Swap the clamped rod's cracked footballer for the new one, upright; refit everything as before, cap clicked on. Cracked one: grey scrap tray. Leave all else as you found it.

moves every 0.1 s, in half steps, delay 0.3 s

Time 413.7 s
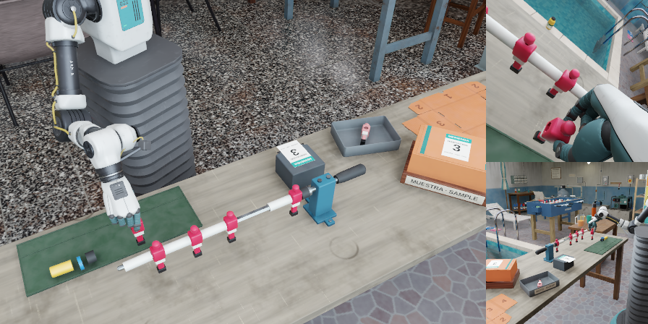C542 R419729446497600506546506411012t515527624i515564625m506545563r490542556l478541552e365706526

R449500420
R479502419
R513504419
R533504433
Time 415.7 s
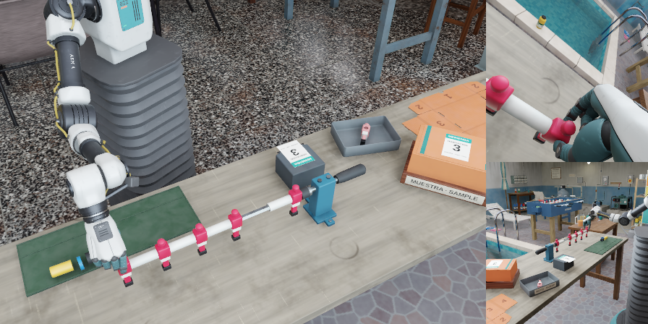C542 R423732421497600504545505411013t515528624i515564625m506546562r490543555l478542551e382693513

R519494513
hold
hold
hold
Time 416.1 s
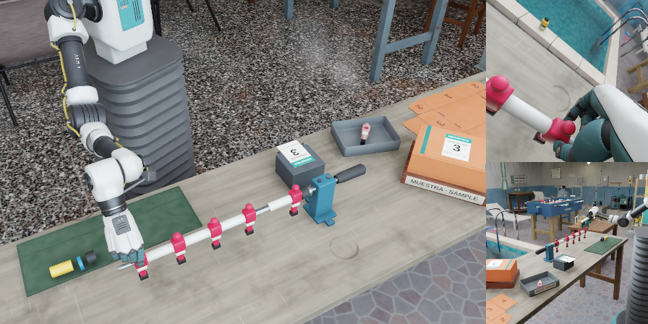C542 R430732425497600505545505411013t515528624i515564625m506546562r490543555l478542551e386694516

hold
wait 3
R497494503t501507499i501493499
Rt499500500i500499500
R497494503t500498500i500502500
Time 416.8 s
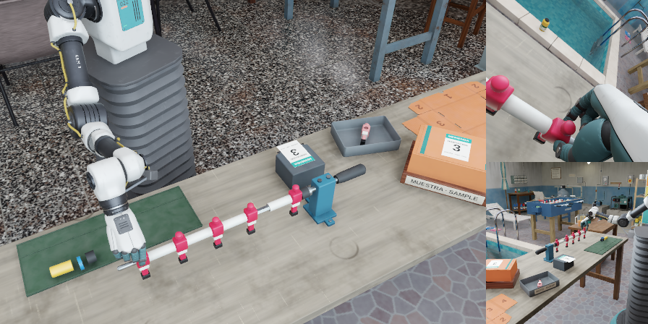C542 R430732425497600505545505411013t515528624i515565625m506546562r490543555l478542551e386694516

R497490503t500500499i500499500
R498472504499500498500t500499500i500501500
R498454504495498497500t500497500i500503500
R487442506493498495500t500489500i500511499m500498504r500498504l500498504
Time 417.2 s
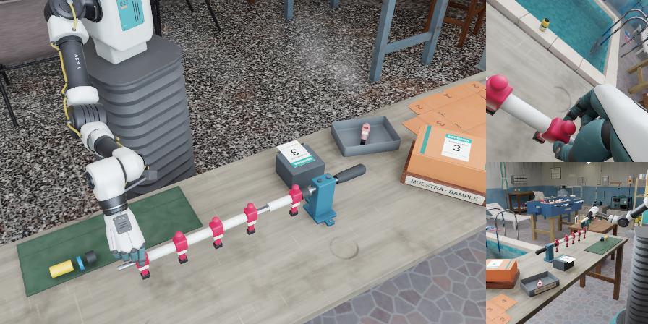C542 R430731425497600504545505411015t515526624i515567626m506546562r490543555l478542551e386694516

R469446510495498497500t500491501i500510500m500499506l500499503
R443470516496500498500i500506500r500498507l501498506
R421498521t500499500m500500506l500500503
R404518523m500500505r500500503l500500503
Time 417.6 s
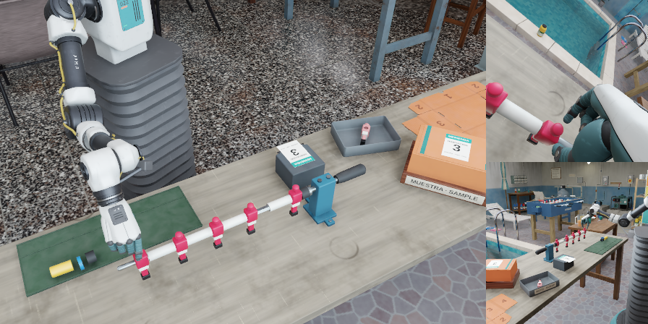C542 R427722425500600501546501411027t515518624i515575625m506544566r490542558l478541553e381695515

R398522525m500499505r500500502l500500502
R404530528500498500500r500500502
R416538534r500500502
R433550541500498500500m500500501r500500502l501500501
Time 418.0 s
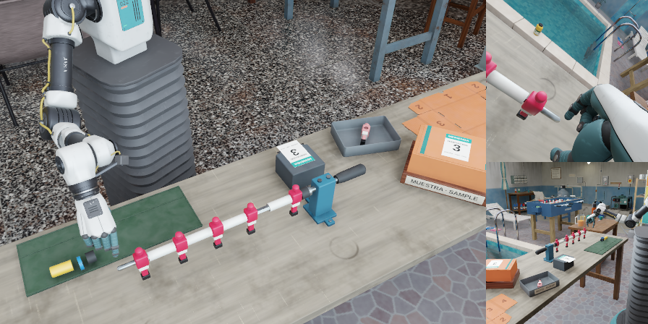C542 R410724429500600500546500411028t515517624i515577625m506544572r490541563l478540557e359698517

R448560547502498499500
R460570552502496499500r500499501
R470570548500496500500l500499501
R479556541
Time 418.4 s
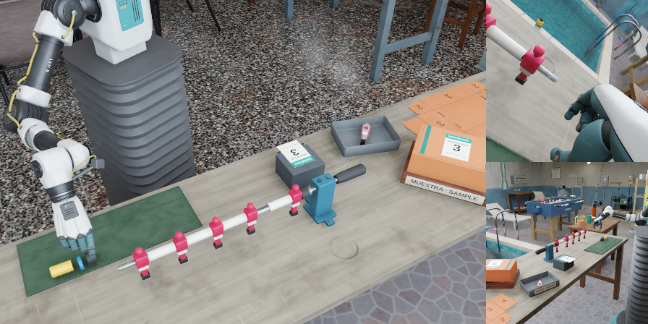C542 R395734436500600500547500412028t515517624i515577625m506543574r490541565l479540559e336695523

R486540530500498500500
R494520518
hold
hold
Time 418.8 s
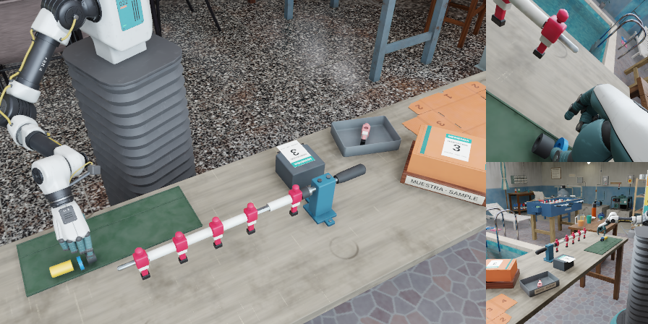C542 R390746444500600500549499413028t515517624i515577625m506543574r490540566l478539560e328695529

hold
hold
hold
R502498499
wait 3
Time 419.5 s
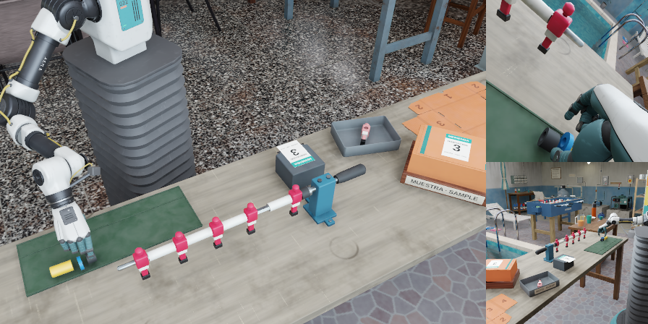C542 R390747445500600500549500413028t515517624i515577625m506543574r490540566l478539560e328696530

R500510506
R499524508501500502500
R499536508t501506500i501494499m500500499r500500499l501500499
R501536504t500504500i500495500m499500500r500501500l501500500
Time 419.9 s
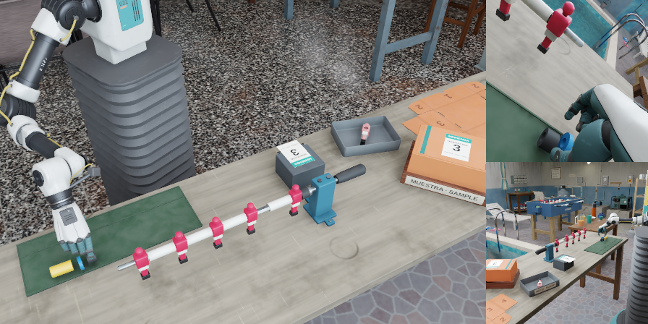C542 R390748445500600500549500413028t515517624i515577625m506543574r490540566l478539560e328696530

R500534503t500504500i500495500m499500500r500501500
R500524503t500503500i500497500m500500501r500500501
R501512502i500495500
R501504502t500503500
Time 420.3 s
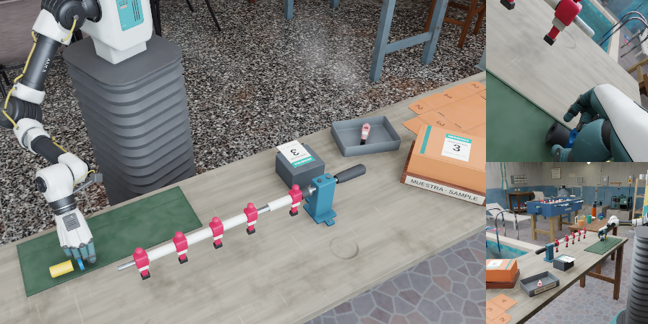C542 R390756445500600501549501413022t515521624i515572625m506543574r490541566l479539559e332700532

Rt500503500i500496500
Rt500503500i500495500
Ri500496499r500500499
Rt501511498i501488497m500500497r500500497l500500498
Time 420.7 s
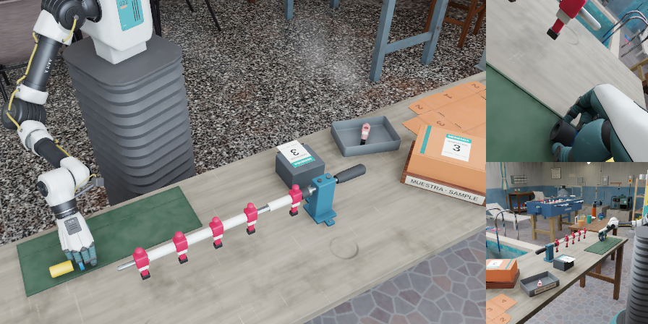C542 R390758445500600500549500413017t515524624i515568625m506543575r490540566l479539560e333702533

Rt502519495i503481494l500500497
R501488502t502522493i503479493m500500497r500500497
R501468502t502523493i503478493m500500497r500500497l501500497
R506448495m500500497r500500497
R511436485500502500500m500500497r500500497l501501498
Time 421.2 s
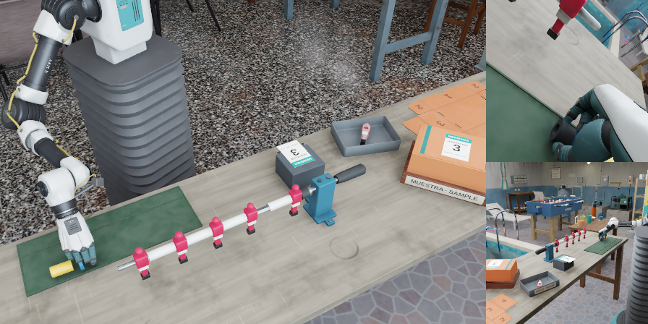C542 R390758445500600500549501413014t515525624i516566625m506543572r490540564l479539557e333701533

R523436468i504478492m500500497r500500497l500500498
R535446452500502500500
R545458439m500500497r500501497l500500498
R548468436500502500500
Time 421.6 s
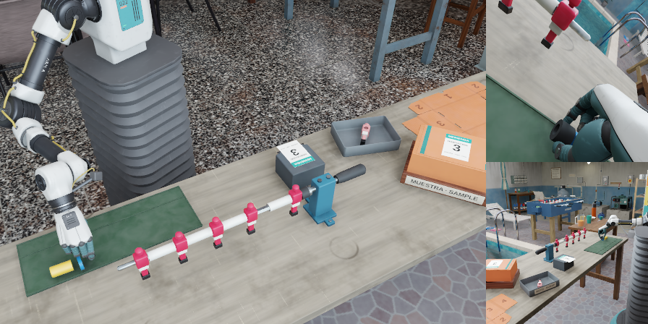C542 R391748444500600500549500413014t515526624i515566625m506543569r490540561l479540555e332698529

R548470433m500500497
R548470433498502501500m500501498r499501499l500501499
R547468435498502501500
R544470440
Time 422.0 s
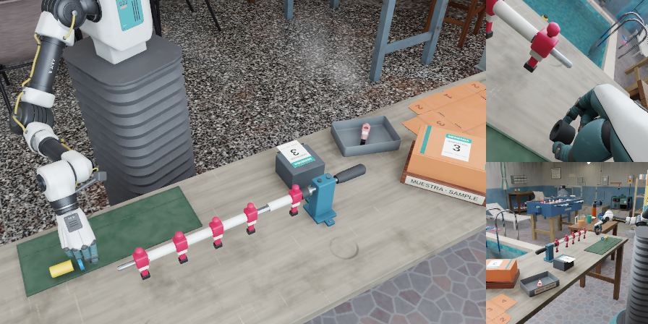C542 R399741431500600501548501412014t515526624i516565625m506543565r491541558l479540552e350699521

R538474452m500501499r500501499l500501499
R532480470497502500500
R524488488
hold
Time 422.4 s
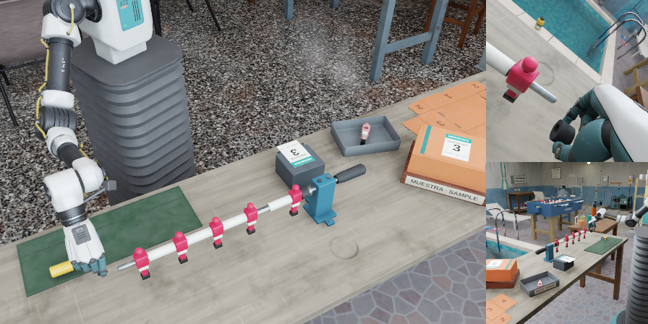C542 R408736418500600501547501412014t515526624i516565625m506544564r490541557l479541552e370694513

hold
hold
hold
R500494503
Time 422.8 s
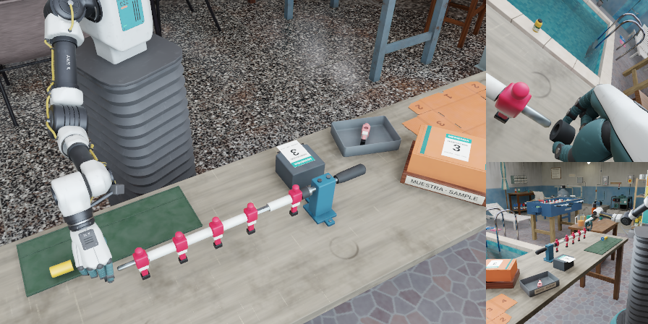C542 R413734415500600500546500411015t515526624i516565625m506545563r490542556l478541551e374692512

R506494508
R517492511
R528494518
R535494520
R543496527
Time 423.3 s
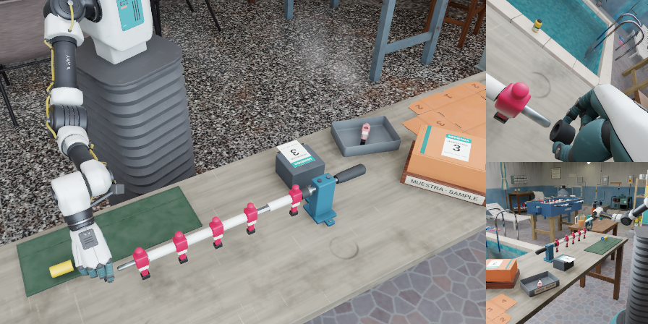C542 R413734416500600500546500411015t515526624i516565625m506545563r490542556l478541551e374693512

R553496529
R562496534
R562494534
R557496533
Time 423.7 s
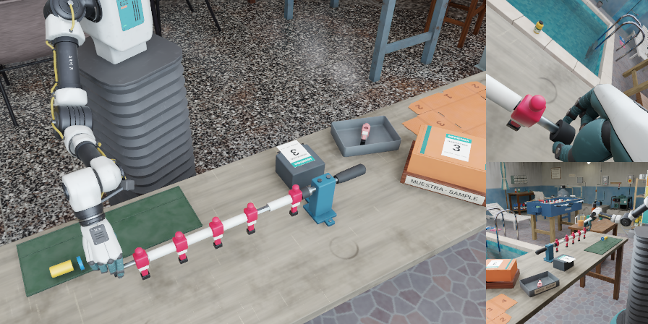C542 R421734420500600500546500411015t515526624i516565625m506545563r490542556l478541551e379695515

R546496527
R534496519
hold
R508494506
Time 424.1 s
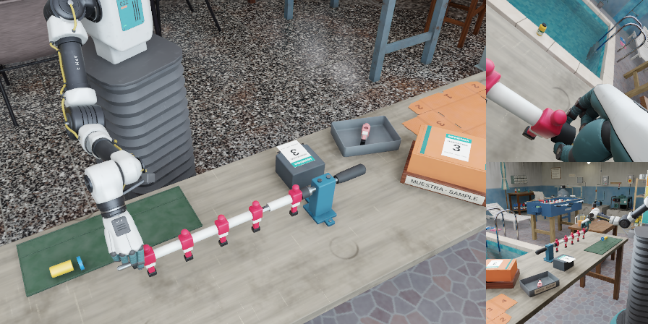C542 R431734425499600500546500411015t513526624i515566625m506545563r490542556l478541551e386697518

hold
Rt505523493r500501499
Rt504517496i502484495r500501500
R500494503t501506499i500494499
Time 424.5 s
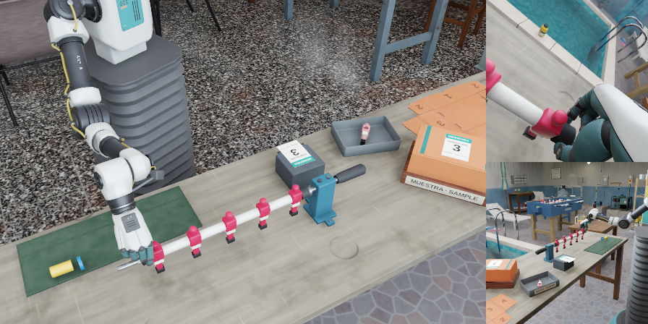C542 R434734427499600500546500411015t513526624i515565625m506545563r490542556l478541551e387697519

R498494501t500499500i500501500r500499500
R498494501500500500500t500497500i501503500
R498490501t500501500i501500500
R497472503t500499500i500501500
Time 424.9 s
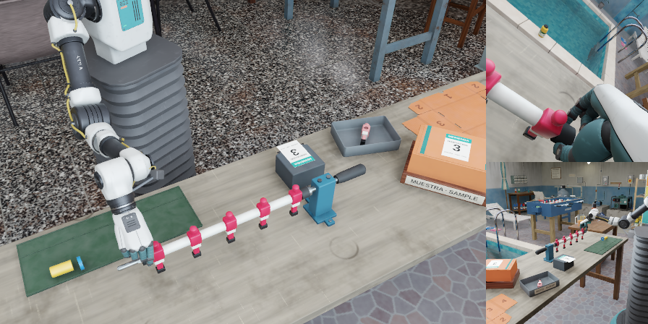C542 R435734427500600500546500411017t513524624i515566626m507545563r490543556l478541551e387697519

R491456502t501492500i500509500m500499502r500499502l500499501
R469452503t501489500i500512500m500499506r500499506l500499503
R443464506t501492500i500510500r500499505l501497504
R414482507m500500506l501499505
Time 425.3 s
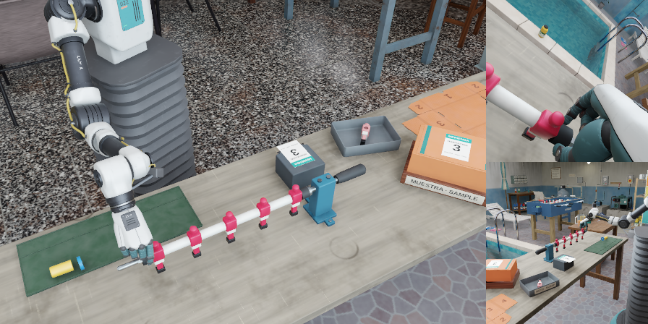C542 R434730427500600500546500411021t513522624i515569626m507545563r490541556l478541551e387697518

R396496506m500500506r500500502
R386504507t501500500r500500502l500500503
R387506509
R390510512m500500501r500500502l500500502
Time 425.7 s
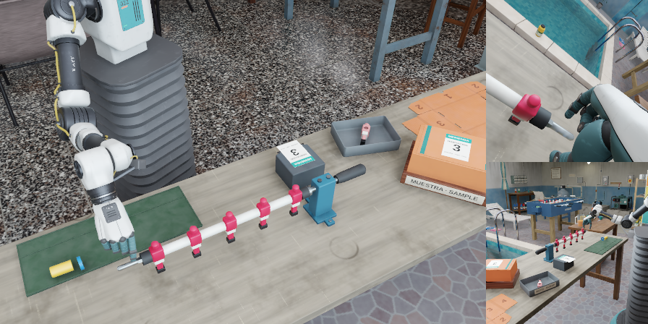C542 R419726427500600500546500411033t514514624i515579626m507544571r490540562l479539556e371698517

R394516516r500500502
R412532529l500500502
R428548542r500500502
R447562552
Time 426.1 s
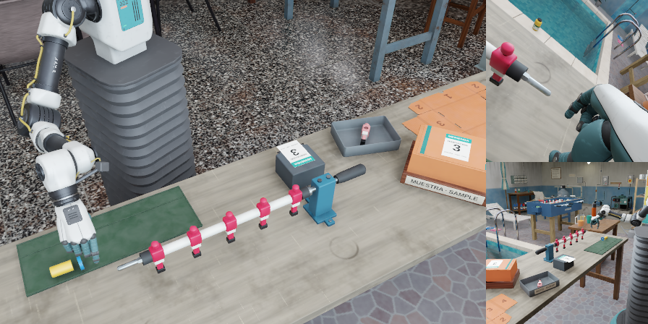C542 R397729429500600500546500411033t515514624i515579626m506544574r490540564l479539559e344694518

R463564555
R477556548
R484542534
R493522519
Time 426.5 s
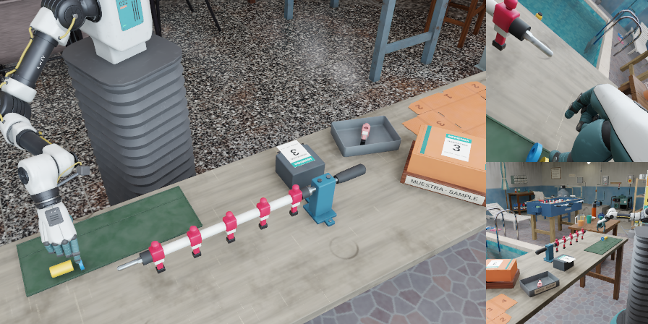C542 R385740437500600500546500411033t515514624i515579626m506544574r490540566l478539560e326689524

hold
R501498502500498500500
hold
hold
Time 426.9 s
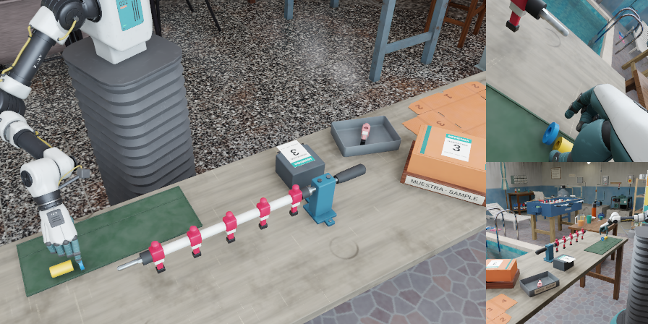C542 R383746442500600500546500411033t515514624i515579626m506544574r490540566l478539560e323690528

hold
R503508495500498500500
R507522489500496500500t500501500
R508536491500496500500t500505500i500495500r500500499l501500499
R507540496r499500500l501500500
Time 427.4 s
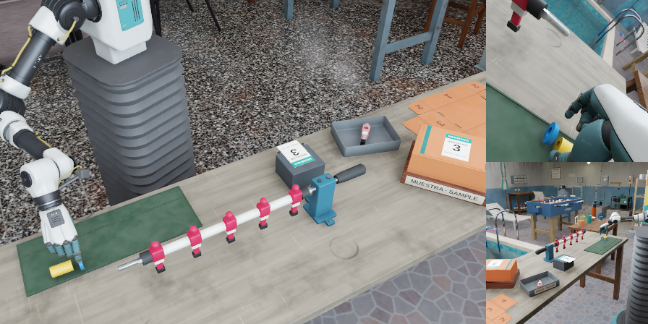C542 R383746442500600500547500412033t515514624i515579626m506544574r490540566l478539560e324690528

R503536500t500505500i500495500
R500526503t500504500i500495500r500500501
R500512503t500504500i500494500
R501504502t500504500i500495500
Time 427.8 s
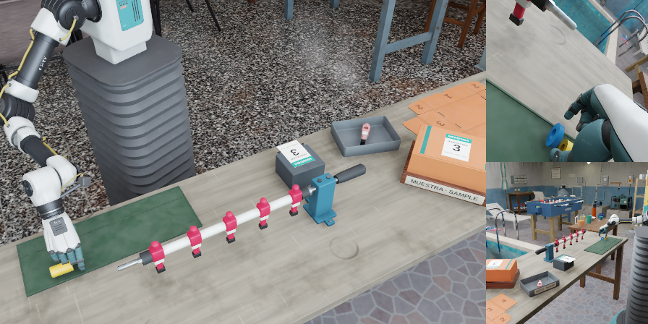C542 R384754440500600500549500413027t515518624i515575626m506544574r490540566l479539560e330697529

Rt500504500i500494500
R501498502t500502499i500496499
Rt501508499i501491498m500500499r500500498l500501498
Rt501514497i502487496m500500497r500500497l500500497
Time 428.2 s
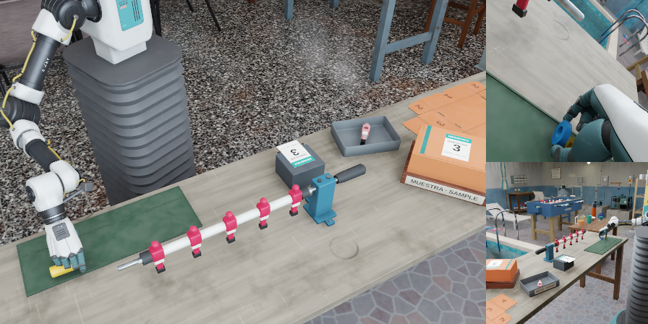C542 R384757440500600500549500413021t515521625i515570626m507544574r490540566l479539560e331698530

Rt501515497i502487496l501500497
R501488502t501516497i501486497m500500497r500500497l501500497
R501470502i501486497m500500497r500500497
R507448496m500500497l500500498
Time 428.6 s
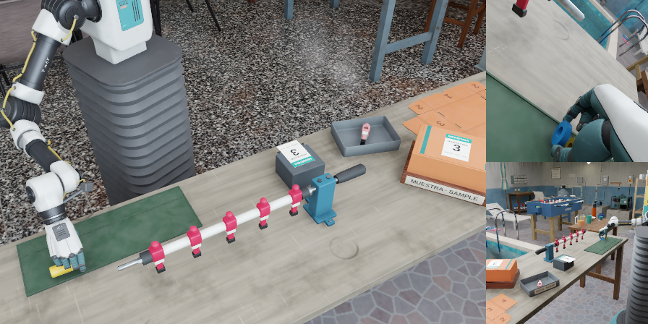C542 R384757440500600500549500413020t515522624i516568625m507544572r490540564l479539558e331698530

R517436489t501514497i502485496m500500497r500500497l500500498
R532436476
R546446461500502500500m500500497r500500497l500501498
R560460453
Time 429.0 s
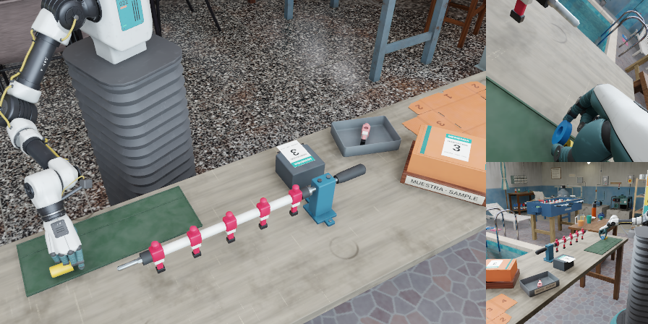C542 R385751439500600500549500413019t515523624i515569626m507544568r490540561l479539555e329695527

R564468449500502500500
R566470448498502501500m500501498r499501498l500501498
R564470446
R561470449498502501500
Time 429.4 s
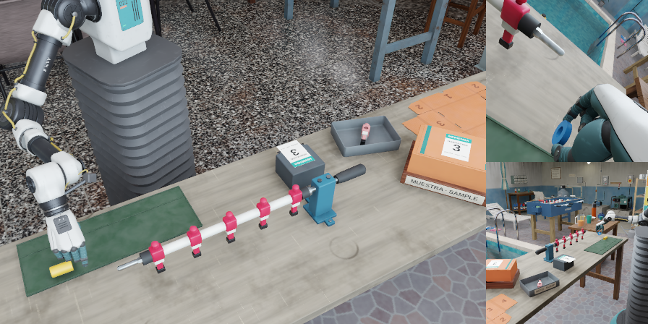C542 R394742432500600500548500412019t515523624i515569625m507544565r491540558l479540553e344698522

R558470451m500500499r500502499l500501499
R551476465500502500500
R543482480
R528488492
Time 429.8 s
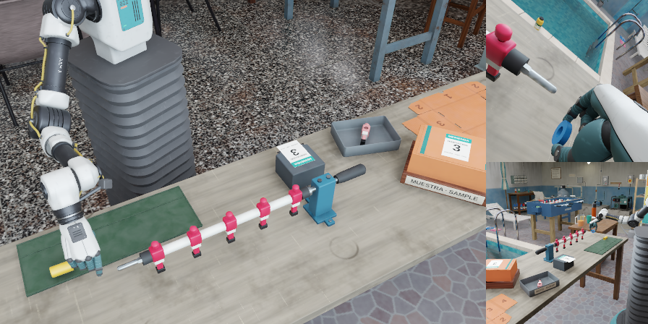C542 R406736421500600500547500412020t515523624i515569625m507545563r490541556l478541551e366696515

R512492498497502500500
hold
R498496504
hold
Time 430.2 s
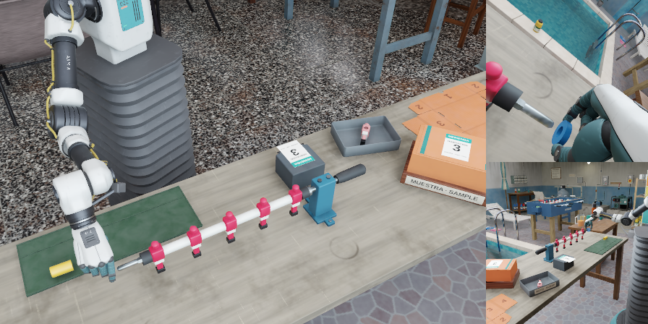C542 R414734416500600500546500411019t515523624i515569625m507545563r490543556l478542551e374693512

hold
hold
hold
hold
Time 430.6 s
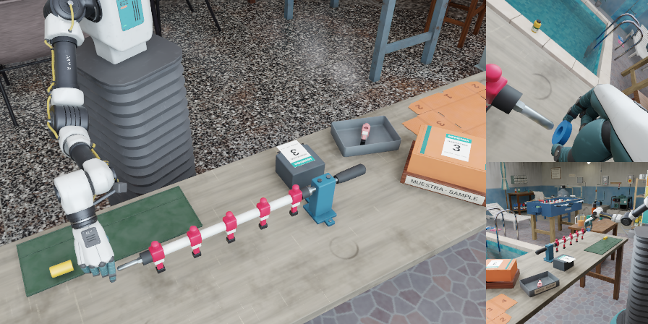C542 R414734416500600500546500411019t515523624i515569625m507545563r490543556l478542551e374693513

R500494506
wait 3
R511498507500498500500
R524498513
R535496520502498499500
R538494523
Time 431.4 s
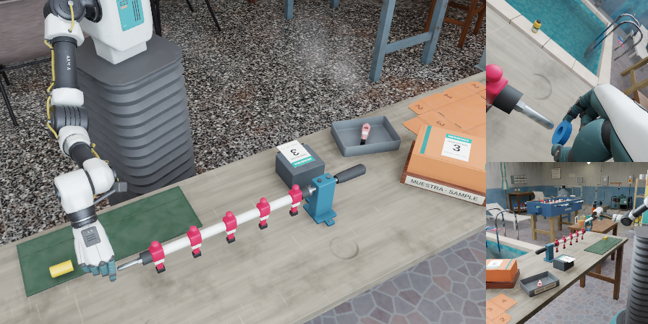C542 R414734416500600500546500411019t515523624i515569625m507545563r490543556l478542551e374693513

R546494527
R555496532
R550496529
R539496522
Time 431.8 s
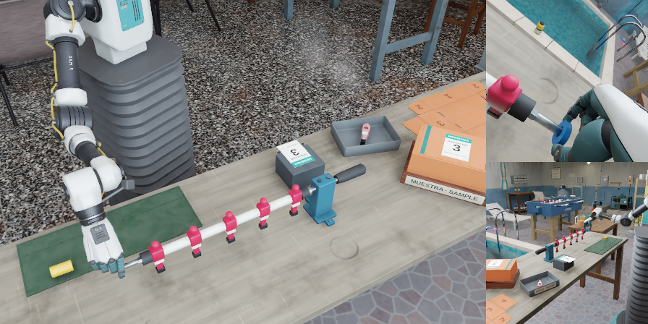C542 R421734420501600500547500412019t515523624i515569625m507545563r490543556l478542551e378695515

R520494512
R508496506t500514496
hold
hold
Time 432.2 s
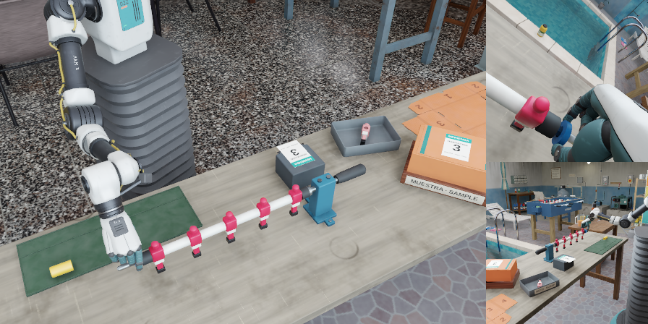C542 R430734424501600500547500412019t515523624i515569625m507545563r490543556l478542551e383697517

Rt500507499i501493499
R498496501t501500500i500500501
R497494503t501498500i500502500
R497490503t501496500i500504499
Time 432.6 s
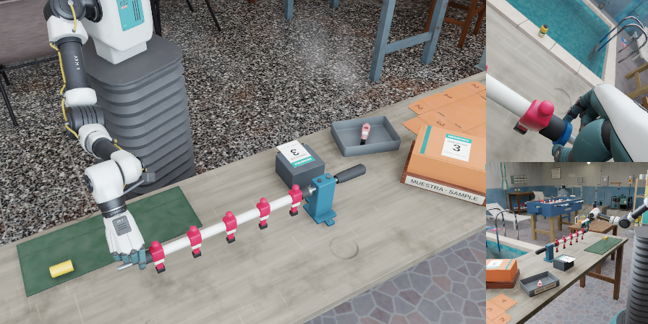C542 R430734425501600500547500412020t514522624i515569625m507545563r490543556l478542551e384697517

R497474503t500491500i500510499m500499503r500499502l500499501
R494456502i500510499m500499506r500497503l501498505
R474450501498502501500t500496500i500506500r500498506l500499504
R449462501t500503500i500499500m499500509r500499509l501498508
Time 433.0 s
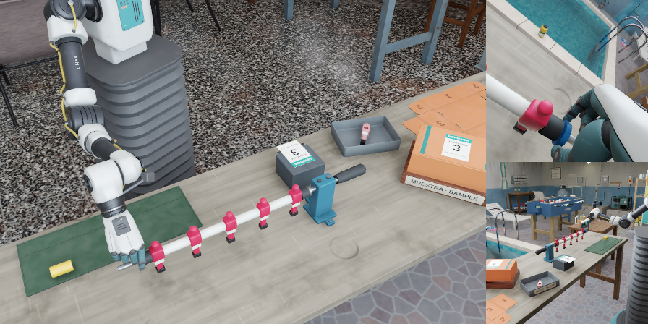C542 R430733425501600500547500412024t515519624i515572625m507545563r490543556l478542551e383696517

R418480498t500509500i500493500m500500505r500500506l501499505
R399494498t500504500i500496500m500500505r500500504
R391502498t500505500i500496500m500500501
R389504499t500498500i500501500m500500501
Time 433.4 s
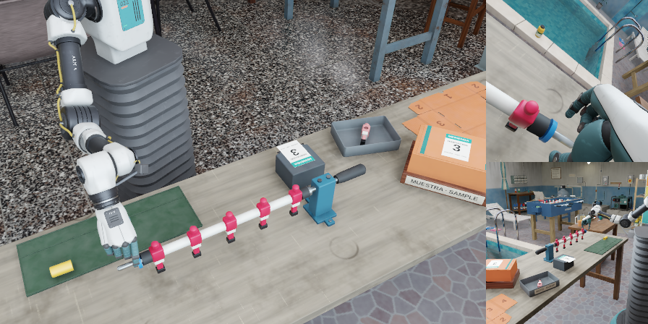C542 R423726424500600500546500411031t515515624i515579625m506544572r490540564l479539557e374696515

R392504499
R391504500t500498500i500501500
R395510502
R401518510
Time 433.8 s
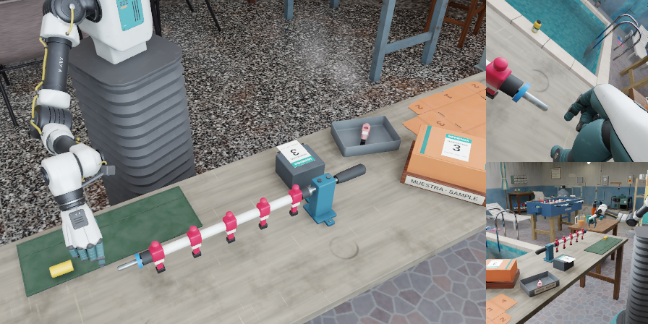C542 R402727423500600500546500411025t515519624i515575625m506544574r490540566l479539559e352694515

R416538524
R434554537500502500500
R453568547
R470566548500504500500
